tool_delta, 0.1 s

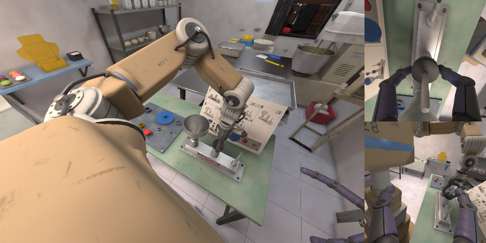R 308 342 58, -91 14 39, 36 -17 92, 126, tips 0 -74 146, 0 74 147. L 177 517 329, 0 100 0, -37 0 -93, 48, tips 0 32 146, 0 -32 146. Base. Head 54 47. Camera 1438, 0 73 69, 100 0 0

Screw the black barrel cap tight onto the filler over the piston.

R500500500 L500501499500500500486t500494499i500509498
